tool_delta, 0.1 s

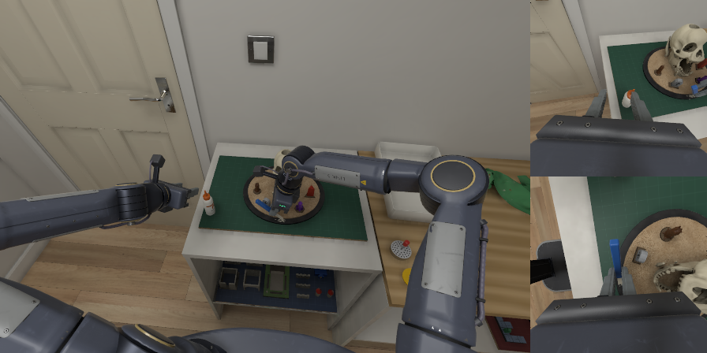R 25 672 463, -27 96 3, 13 1 99, 11. L -229 588 478, 25 67 70, 94 0 -34, 44. Base. Head 6 48. Camera 745, 0 74 67, 100 0 0

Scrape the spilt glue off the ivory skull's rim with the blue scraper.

R536502511500500500489 L499499500 B500500500
